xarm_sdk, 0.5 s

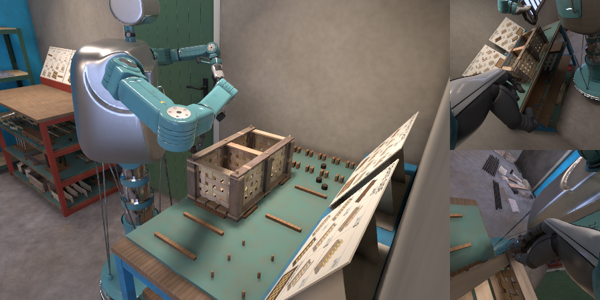R 258 -226 229, 2 4 -100, -97 25 -1, 14, tips 16 34 124, 24 60 125, 6 64 125. L 401 351 280, 0 0 -100, -24 97 0, 25, tips 17 -19 107, 17 -75 107, 6 -43 74. Base. Camera 239 -1161 655, 12 90 -43, 99 -13 2
right.set_servo_cartesian([257.8, -226.0, 228.7, -179.5, 2.7, -104.4])
right.set_gripper_position(122)
right.move_thumb(15.9, 33.5, 124.1)
right.move_index(24.3, 60.3, 124.8)
right.move_middle(6.2, 64.2, 125.3)
left.set_servo_cartesian([401.3, 351.2, 279.7, 179.8, 0.1, -166.3])
left.set_gripper_position(224)
left.move_thumb(16.8, -18.9, 106.8)
left.move_index(16.5, -75.1, 107.5)
left.move_middle(6.2, -43.5, 73.8)
base.move(0.0, 0.0, 0.0)

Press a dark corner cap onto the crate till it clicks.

right.set_servo_cartesian([257.8, -225.8, 214.4, -179.5, 2.7, -104.4])
right.set_gripper_position(2)
right.move_thumb(18.2, 57.0, 114.9)
right.move_index(22.0, 49.9, 120.9)
right.move_middle(6.1, 49.7, 118.6)
left.set_gripper_position(223)
left.move_thumb(16.7, -18.8, 106.7)
left.move_index(16.5, -75.1, 107.4)
left.move_middle(6.2, -43.4, 73.2)
